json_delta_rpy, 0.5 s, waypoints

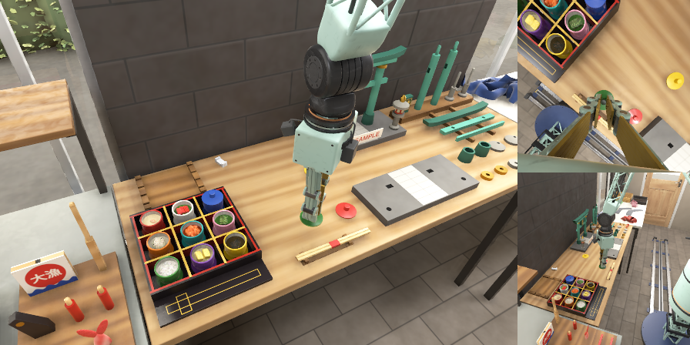R 0 -661 887, 0 -1 -100, -81 -58 0, 13. Base. Camera 349 -229 1468, -33 -68 -66, -90 43 1

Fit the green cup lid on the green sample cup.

{"arm": {"position": {"x": 107.7, "y": -6.1, "z": 31.5}, "rotation": {"roll": 0.6, "pitch": 0.0, "yaw": 0.0}, "grip": 0.04}}
